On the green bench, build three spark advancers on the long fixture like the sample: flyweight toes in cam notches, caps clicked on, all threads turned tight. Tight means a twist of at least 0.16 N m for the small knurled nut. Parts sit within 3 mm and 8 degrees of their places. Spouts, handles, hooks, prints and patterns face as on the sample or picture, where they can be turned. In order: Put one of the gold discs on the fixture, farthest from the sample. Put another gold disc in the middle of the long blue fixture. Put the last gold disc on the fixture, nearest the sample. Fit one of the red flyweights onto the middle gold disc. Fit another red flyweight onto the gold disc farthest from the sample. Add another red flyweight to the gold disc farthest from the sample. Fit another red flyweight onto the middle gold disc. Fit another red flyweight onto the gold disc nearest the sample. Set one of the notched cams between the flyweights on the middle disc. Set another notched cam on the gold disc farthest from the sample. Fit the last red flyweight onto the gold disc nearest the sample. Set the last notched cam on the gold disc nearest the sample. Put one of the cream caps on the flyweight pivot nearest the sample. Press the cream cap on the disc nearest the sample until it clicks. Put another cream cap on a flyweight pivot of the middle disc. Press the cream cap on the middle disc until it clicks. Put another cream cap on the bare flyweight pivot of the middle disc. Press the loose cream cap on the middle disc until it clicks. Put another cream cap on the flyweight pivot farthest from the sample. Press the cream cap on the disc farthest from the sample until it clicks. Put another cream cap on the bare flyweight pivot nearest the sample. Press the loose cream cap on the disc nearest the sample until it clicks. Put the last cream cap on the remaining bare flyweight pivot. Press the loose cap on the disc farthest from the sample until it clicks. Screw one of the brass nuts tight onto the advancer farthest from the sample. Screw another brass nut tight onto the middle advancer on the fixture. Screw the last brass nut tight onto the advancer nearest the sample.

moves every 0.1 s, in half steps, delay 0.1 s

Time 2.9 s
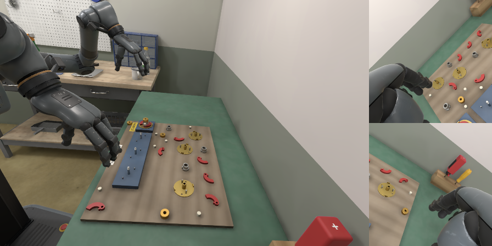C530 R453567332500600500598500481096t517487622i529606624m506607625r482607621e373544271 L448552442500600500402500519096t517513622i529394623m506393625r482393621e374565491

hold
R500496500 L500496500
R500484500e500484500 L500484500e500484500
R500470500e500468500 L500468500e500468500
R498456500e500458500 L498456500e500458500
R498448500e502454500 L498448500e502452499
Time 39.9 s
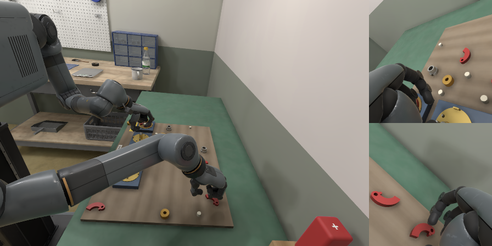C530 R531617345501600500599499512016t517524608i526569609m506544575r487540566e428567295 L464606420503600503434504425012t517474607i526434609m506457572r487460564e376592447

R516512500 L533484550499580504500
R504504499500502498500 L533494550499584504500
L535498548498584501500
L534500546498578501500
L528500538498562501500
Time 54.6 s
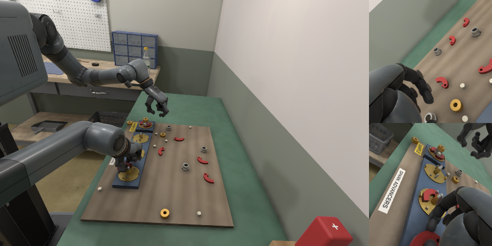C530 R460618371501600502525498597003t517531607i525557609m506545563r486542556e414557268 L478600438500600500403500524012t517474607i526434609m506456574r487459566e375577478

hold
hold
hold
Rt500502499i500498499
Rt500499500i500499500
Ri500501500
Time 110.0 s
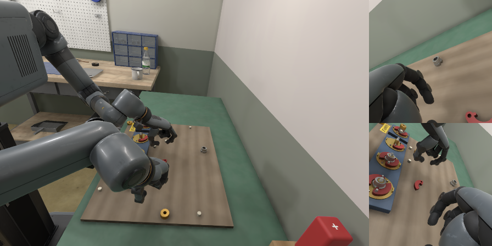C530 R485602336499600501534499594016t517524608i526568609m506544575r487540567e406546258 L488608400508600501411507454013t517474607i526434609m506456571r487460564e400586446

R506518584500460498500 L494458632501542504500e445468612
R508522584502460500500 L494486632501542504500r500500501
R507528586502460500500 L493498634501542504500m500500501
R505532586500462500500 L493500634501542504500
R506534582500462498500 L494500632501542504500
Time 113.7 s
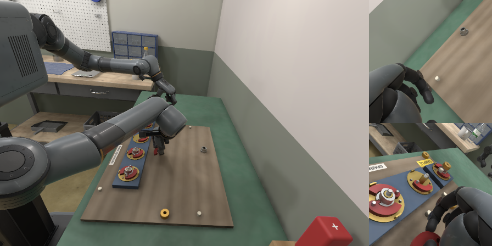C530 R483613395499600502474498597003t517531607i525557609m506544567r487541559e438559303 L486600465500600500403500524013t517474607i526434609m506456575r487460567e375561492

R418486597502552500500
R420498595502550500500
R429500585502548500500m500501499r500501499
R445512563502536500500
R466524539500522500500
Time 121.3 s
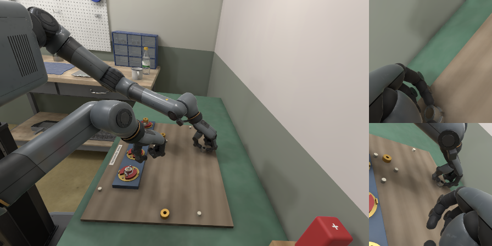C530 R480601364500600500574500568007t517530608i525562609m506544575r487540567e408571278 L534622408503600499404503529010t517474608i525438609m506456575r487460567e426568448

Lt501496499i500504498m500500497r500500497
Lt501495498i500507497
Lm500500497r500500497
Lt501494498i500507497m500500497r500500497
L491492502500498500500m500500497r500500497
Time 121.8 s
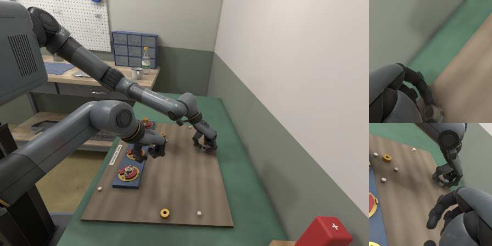C530 R480601364500600501574500568007t517530608i525562609m506544575r487540567e408571278 L534622408502600499404503529009t517472607i525438608m506456571r487460563e426568448

L479480503500494500500m500500497r500500497
L447466505500486500500m500500497r500500497
L413454511500476500500
L383442514500468500500m500500497r500499498
L369438514500462500500e412540546
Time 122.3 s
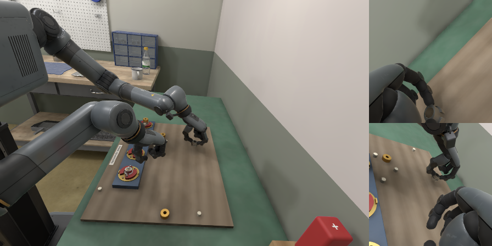C530 R481601364500600501574500568007t517530608i525562609m506544575r487540567e408571278 L520614410503600500401503515009t517472607i525438608m506456567r487460559e417573455

L364460515500460500500m500500497r500499498e409536533
R500500500 L364488515500462502500
L362500515500462502500
L364502515501462502500m500499499r500498499
L377500512501464502500e413518501
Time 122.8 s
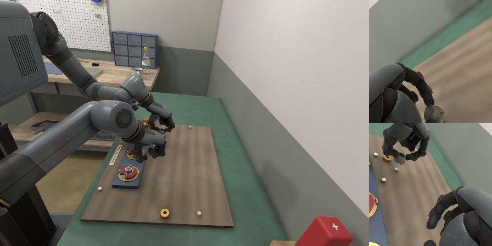C530 R480601364500600501574500568007t517530608i525562609m506544575r487540567e408572278 L483607415504600500402504478009t517472607i525438608m506456564r487459557e390584463

L397500509501470502500e428510500
L433504506501482502500
L467508502501492502500
L489506501500496502500
L498502500500498502500
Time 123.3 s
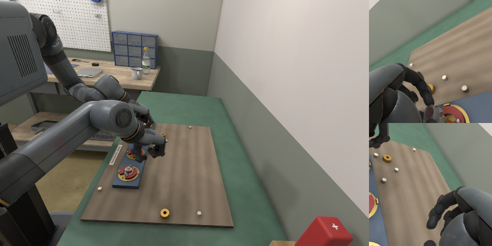C530 R480601364500600501574500568007t517530608i525562609m506544575r487540567e408572278 L463608418504600501408504460009t517472607i525438608m506455563r486457556e372586464

hold
hold
L500508500500492498500
L500514500501484496500
L500518500
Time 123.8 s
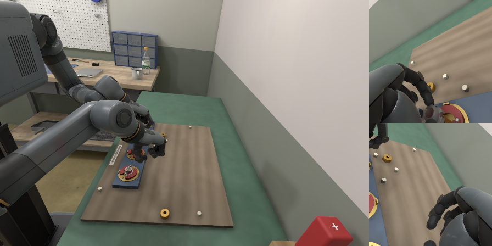C530 R480601364500600500574500568007t517530608i525562609m506544575r487540567e408572278 L463609418504600501410504456009t517472607i525438608m506455563r486457556e372587463

L500516500
L500510500
hold
hold
hold
L500500500500498500500
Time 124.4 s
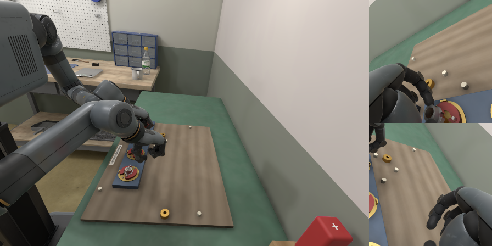C530 R480601364500600500574500568007t517530608i525562609m506544575r487540567e408572278 L463612418504600502412505453009t517472607i525438608m506455563r486457556e371588462

hold
L498504500
L498508500
L500510502
L500510500
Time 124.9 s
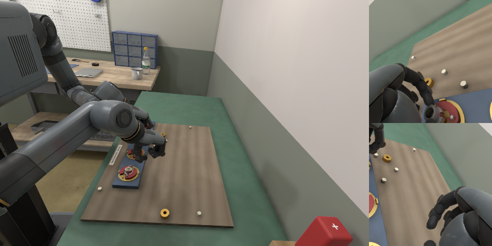C530 R480601364500600500574500568007t517530608i525562609m506544575r487540567e408572278 L463613418504600502412505452009t517472607i525438608m506455563r486457556e371588461

L500510500
L500510500
L500510500
L498510500
L498510500
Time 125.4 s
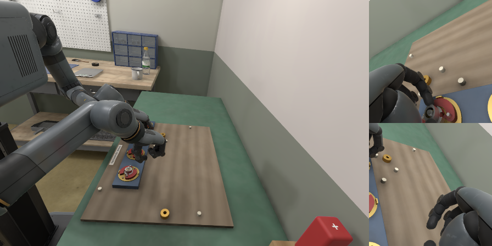C530 R480601364500600500574500568007t517530608i525562609m506544575r487540567e408572278 L463616418504600502412505452009t517472607i525438608m506455563r486457556e370588461

L500508500
L500506500
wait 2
Lt501495498i499505498
Lt501498499i500502499
Lt500501500i500499500
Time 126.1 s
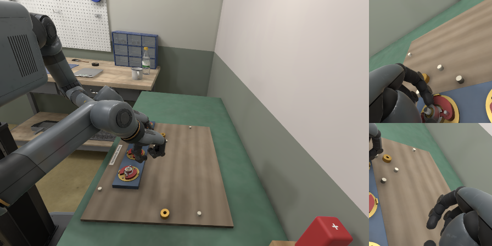C530 R480601364500600500574500568007t517530608i525562609m506544575r487540567e408572278 L463617418505600502412505452009t517472607i525438608m506455563r486457556e370588461

L500498500t500502500i500499500
L500492500t500503500i500498500
L502482500i500498500
L507468504500502500500i500498500m500500501e515496508
L518460511500504500500i500498500m500501505r500501505
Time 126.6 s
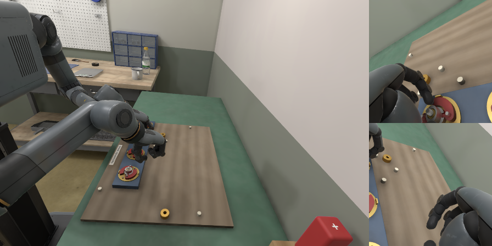C530 R480601364500600500574500568007t517530608i525562609m506544575r487540567e408572278 L463616418504600502412505452013t517475607i526435609m506455563r486457556e370588461

L542472529500510500500m500500506
L568490548500516500500m500500506r500501505
L592498562500520502500m500500506r500501505
L602500569500522502500m500501505r500501505
L608500572500524500500m500501504r500501504e559468537
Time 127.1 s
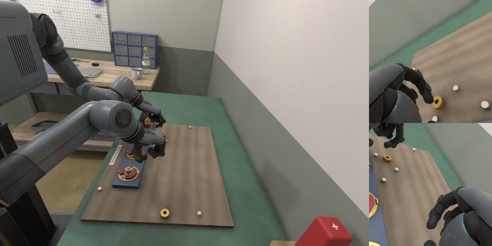C530 R480601364500600501574500568007t517530608i525562609m506544575r487540567e408572278 L477610427504600501407504463014t517475607i526433609m506455571r487458562e379584466

L608500572498524500500r500501502e562464534
L609510575498524500500e562464524
L607522574500524498500
L595534565500520498500
L581538555500516498500
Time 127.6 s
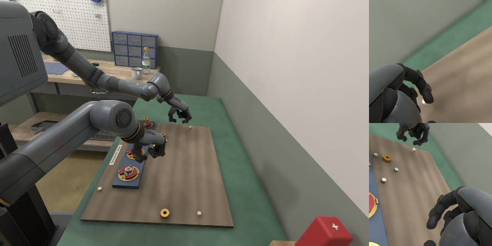C530 R480601364500600500574500568007t517530608i525562609m506544575r487540567e408572278 L507612446503600500401503485014t517475607i526433609m506456575r487460566e397575473

L553532536500512498500
L525520517
L507512506500502500500
hold
hold
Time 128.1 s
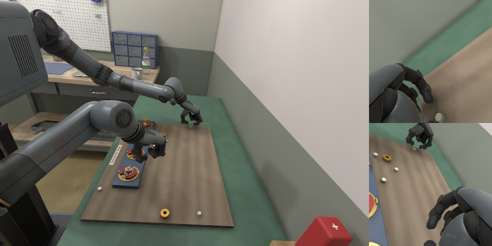C530 R480601364500600500574500568007t517530608i525562609m506544575r487540567e408572278 L520619454502600499400502494014t517475607i526433609m506456575r487460566e406571472

hold
hold
L500510498t501497500i500503500
L500520498t500495500i499505500
L500522500
L500518500t500497500i500505500
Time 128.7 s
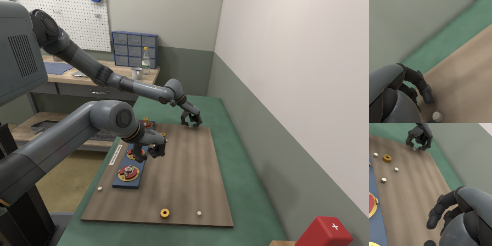C530 R480601364500600500574500568007t517530608i525562609m506544575r487540567e408572278 L520621454503600499400503494010t517473607i526436609m506456575r487460566e406572471

L500512500t500498500i499505500
L498508500i499505500
L498504500t500498500i499505500
Lt500497500i499505500
Lt500500499i500501499
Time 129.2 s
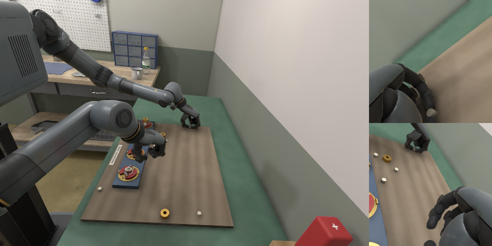C530 R480601364500600500574500568007t517530608i525562609m506544575r487540567e408572278 L520625454503600499400503494003t517469608i525443609m506456575r487460566e406573470

Lt501498499i500502498m500500498r500500499
Lt501496498i500503497m500500497r500500497
Li500503498m500500497
L500498500t501495499i500504499m500500497r500500497
L493490496m500500497r500500497
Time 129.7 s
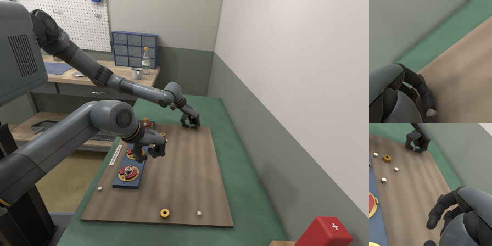C530 R480601364500600500574500568007t517530608i525562609m506544575r487540567e408572278 L520625454503600499400502494001t517468607i525444608m506456572r487460564e406573470

L482480489m500500497r500500497
L454468476i500505498m500500497r500500497
L426458459500502500500
L401458444t501495498m500500497r500499497
L388464437500502500500e420512521
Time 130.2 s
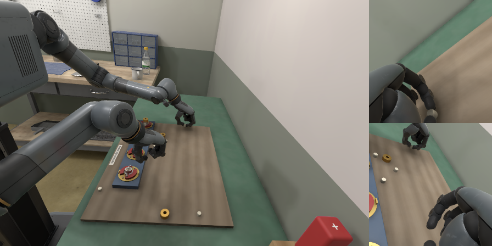C530 R481601364500600500574500568007t517530608i525562609m506544575r487540567e408572278 L511618449503600500400503495001t517468608i525445609m506456567r487460560e398574473

L385480434m500500497
L385496434500502502500m500499498r500499499
L385502432
L390502435500502502500
L408500446
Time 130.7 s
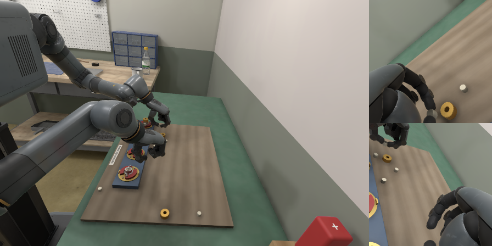C530 R480601364500600500574500568007t517530608i525562609m506544575r487540567e408572278 L479613432504600500400504496001t516467607i525445609m506455564r487458557e375578476

L432502460500502502500
L462506478
L486508490
hold
hold
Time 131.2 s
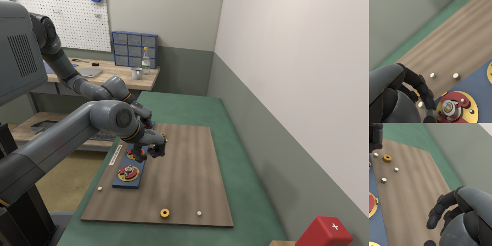C530 R480601364500600501574500568007t517530608i525562609m506544575r487540567e408572278 L464614424503600500400503497001t516467607i525445609m506455564r487458557e364580474

hold
hold
L500504500503500497500
L500510500506500493500
L500510500504500493500
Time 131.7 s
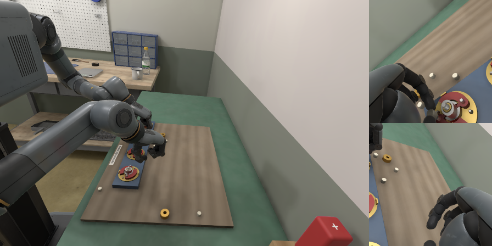C530 R480601364500600500574500568007t517530608i525562609m506544575r487540567e408572278 L464614423504600501400504497001t516467607i525445609m506455564r487458557e364580474

L500508500e499496504
L500508500500500500500
L500508500
L500506500
L500504500
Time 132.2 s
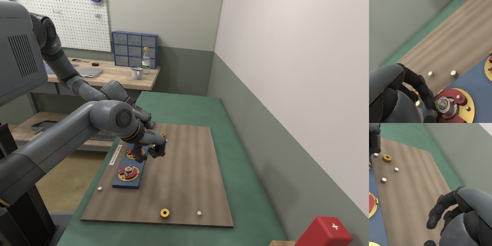C530 R480601364500600500574500568007t517530608i525562609m506544575r487540567e408572278 L464617424507600503400507497001t516467607i525445609m506455564r487458557e363579474

L500502500
hold
hold
Lt501498499i500503498
Lt500499500i500500501
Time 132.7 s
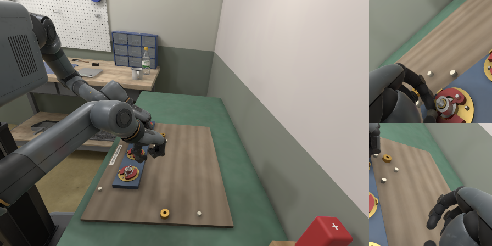C530 R480601364500600500574500568007t517530608i525562609m506544575r487540567e408572278 L464617423507600503400507497001t516467607i525445609m506455564r487458557e363580474

Lt500501500i500499500
L498498500t500502500i500498500
L500494500t500503500i500497500
L500490500t500503500i500497500
L500484500t500502500i500496500m500500501r500500501
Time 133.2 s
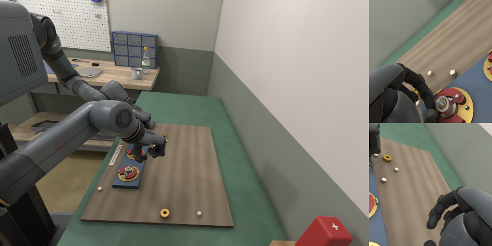C530 R480601364500600500574500568007t517530608i525562609m506544575r487540567e408572278 L464617423507600503400507497004t516470607i525443609m506455564r487458557e363580474

L502484499t501499500m500501505r500501505
L509490498497500503500t501498500m500502507r500502506
L513496497496500507500m500501507r500502506
L514500495498500508500m500500506r500501505
L512502495498500508500
